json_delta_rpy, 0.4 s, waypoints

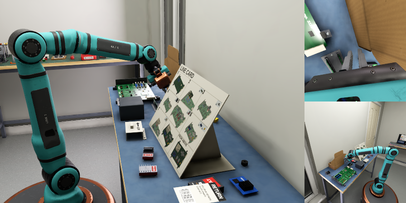R 548 331 930, 48 11 -87, 84 21 50, 17. Base. Camera 571 -1151 1422, -7 94 -35, 100 6 -2

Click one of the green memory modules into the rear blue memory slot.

{"arm": {"position": {"x": -27.9, "y": -52.8, "z": -3.6}, "rotation": {"roll": -7.3, "pitch": 28.7, "yaw": -1.4}}, "base": {"forward": 0.0, "left": 0.1, "turn_left": 0.0}}
